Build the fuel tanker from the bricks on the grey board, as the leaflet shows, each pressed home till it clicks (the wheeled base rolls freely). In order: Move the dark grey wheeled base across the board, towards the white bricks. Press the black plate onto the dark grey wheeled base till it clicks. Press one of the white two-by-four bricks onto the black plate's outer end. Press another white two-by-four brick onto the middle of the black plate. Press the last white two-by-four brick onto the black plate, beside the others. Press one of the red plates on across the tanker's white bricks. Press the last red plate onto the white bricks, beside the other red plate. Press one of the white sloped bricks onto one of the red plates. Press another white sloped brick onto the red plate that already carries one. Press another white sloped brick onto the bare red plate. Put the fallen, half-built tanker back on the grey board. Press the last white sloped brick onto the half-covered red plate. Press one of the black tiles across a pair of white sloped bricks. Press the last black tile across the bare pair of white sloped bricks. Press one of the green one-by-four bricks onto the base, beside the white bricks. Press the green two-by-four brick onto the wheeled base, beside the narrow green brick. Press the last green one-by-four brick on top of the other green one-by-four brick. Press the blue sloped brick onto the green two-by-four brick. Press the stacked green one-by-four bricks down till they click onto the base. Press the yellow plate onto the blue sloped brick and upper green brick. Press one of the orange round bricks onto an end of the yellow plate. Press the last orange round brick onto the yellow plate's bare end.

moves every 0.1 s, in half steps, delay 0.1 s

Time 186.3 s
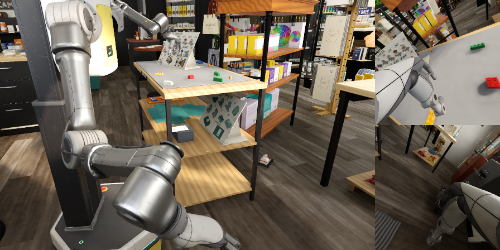C522 R506616342500600500597500524104t509490633i525610635m506613635r488613631e429576399 L482544659500600500440500420033t514483624i516416625m507453580r489456571e384462653

R500500498
hold
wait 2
B501499502
B503494510
B506486523
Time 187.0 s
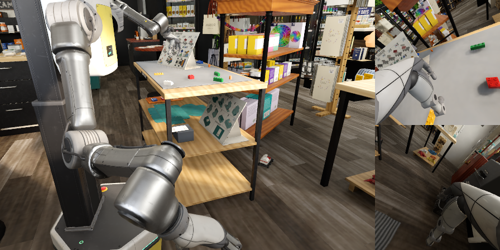C522 R507616342500600500597500525104t509490633i525610635m506613635r488613631e429576398 L482544659500600500440500420033t514483624i516416625m507453580r489456571e384462653

B511477538
B515470550
B518464559
B520460567
B522457573
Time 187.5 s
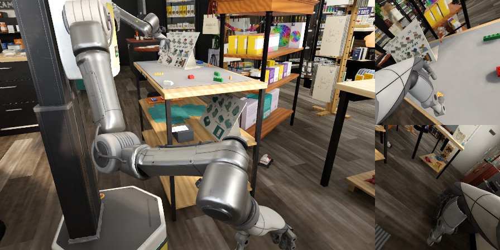C522 R542616350500600500591500541104t509490633i525610635m506613635r488613631e453576393 L463544658500600500455500411033t514483624i516416625m507453580r489456571e369462638

B524456576
B524456575
B522458571
B520461566
B517466558
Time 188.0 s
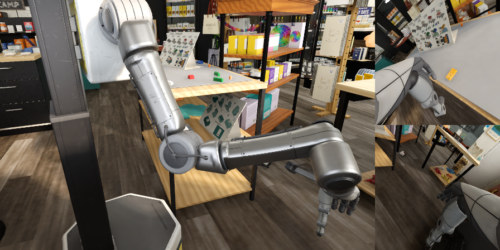C522 R594616375500600500577500564104t509490633i525610635m506613635r488613631e496576392 L435544650500600500481500402033t514483624i516416625m507453580r489456571e349462605

B514473547
B510480534
B506488521
B502494509
B502495508
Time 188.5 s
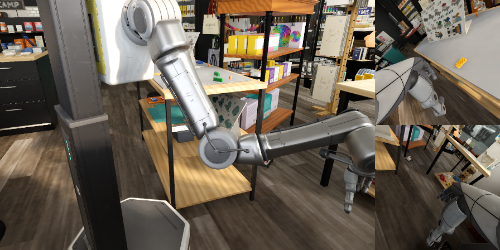C522 R617616393500600500567500574104t509490633i525610635m506613635r488613631e520576397 L421544643500600500494500400033t514483624i516416625m507453580r489456571e342462584

B506489516
B511481527
B515474537
B518468546
B521462555
